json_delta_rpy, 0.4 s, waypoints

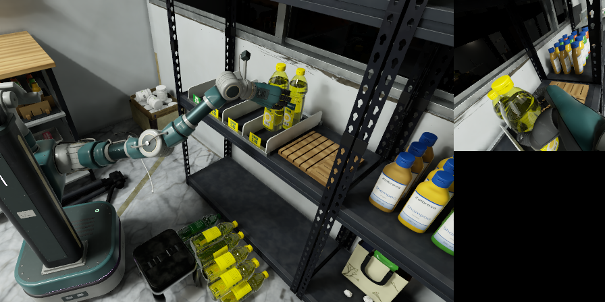R -55 -903 873, 64 -61 -47, -70 -72 -2, 61, tips 14 10 124, 21 85 125, 4 86 126, -13 82 122, -28 82 109. Base. Camera -890 -468 1360, 74 -22 -64, -28 -96 1

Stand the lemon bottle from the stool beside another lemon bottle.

{"arm": {"position": {"x": 14.8, "y": -26.8, "z": -32.4}, "rotation": {"roll": -0.5, "pitch": -0.2, "yaw": -0.2}, "grip": 0.47, "thumb": {"thumb_x": 5.0, "thumb_y": 33.9, "thumb_z": -7.0}, "index": {"index_x": 0.0, "index_y": -18.0, "index_z": -2.0}, "middle": {"middle_x": 0.6, "middle_y": -11.0, "middle_z": -1.5}, "ring": {"ring_x": 0.3, "ring_y": -5.1, "ring_z": -0.3}, "little": {"little_x": -0.1, "little_y": 0.0, "little_z": 0.0}}}
